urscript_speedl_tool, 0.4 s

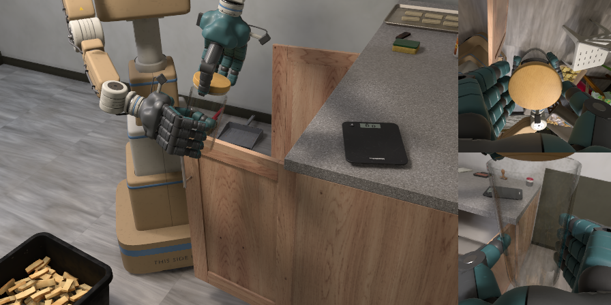R -101 743 1198, 92 29 -26, -23 -14 -96, 87, tips 0 -60 180, 43 53 184, 14 53 184, -14 53 184, -43 53 184. L -66 593 1215, -29 95 -7, -27 -15 -95, 90, tips 0 62 180, 43 -55 183, 14 -55 183, -14 -55 183, -43 -54 183. Camera 1243, -2 56 83, 100 4 0

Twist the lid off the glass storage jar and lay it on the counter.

speedl(in_tool([0.000, 0.000, 0.000, 0.00, 0.00, 0.00]), a=5) # right
rq_move(137) # right
set_thumb([0.000, 0.000, 0.000]) # right
set_index([0.000, 0.000, 0.000]) # right
set_middle([0.000, 0.000, 0.000]) # right
set_ring([0.000, 0.000, 0.000]) # right
set_little([0.000, 0.000, 0.000]) # right
speedl(in_tool([0.020, -0.018, -0.022, -0.01, -0.03, 0.04]), a=5) # left
rq_move(131) # left
set_thumb([0.000, 0.000, 0.000]) # left
set_index([0.000, 0.000, 0.000]) # left
set_middle([0.000, 0.000, 0.000]) # left
set_ring([0.000, 0.000, 0.000]) # left
set_little([0.000, 0.000, 0.000]) # left
